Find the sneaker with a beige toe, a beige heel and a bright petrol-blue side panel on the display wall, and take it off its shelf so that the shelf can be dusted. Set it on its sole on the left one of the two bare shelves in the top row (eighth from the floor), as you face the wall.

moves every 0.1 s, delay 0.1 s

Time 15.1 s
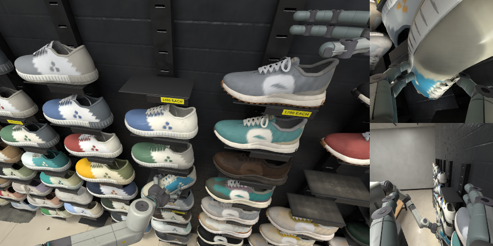C540 R550519327402507520520500598126t500425646i512574647m488574647e629593263 L485686365538549579430459559081t500552645i512449647m488459646e391623269

Lt500516500i500483500m500478500
Lt500515500i500486500m500482500
Lt500508500m500489500
Li500498500
hold
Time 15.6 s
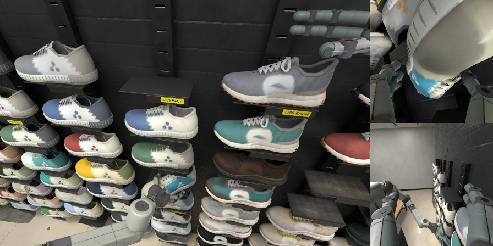C540 R550519327402507520520500598126t500425646i512574647m488574647e629593263 L485686365538549579430459559121t500570645i512431647m488433647e391623269

hold
hold
L499498499
L499498499499500500500
L497501500496501500500
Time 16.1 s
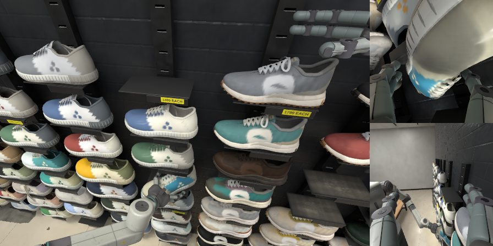C540 R550519327402507520520500598126t500425646i512574647m488574647e629593263 L485685365538549579430460559122t500571645i512431647m488431647e390622269

L495503500493503500500
L493505501491504500500
L492505501489505501500
L493504500487506501500
L493504500487506501500
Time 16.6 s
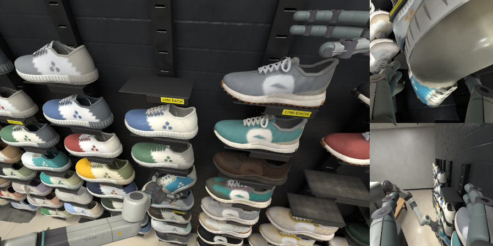C540 R550519327402507520520500598126t500425646i512574647m488574647e629593263 L482688365542561567434469569122t500571645i512431647m488431647e387617275

L495503500487505501500
L496502500487505501500
L497501500487505501500
L497501500488505501500
L498501500489505501500
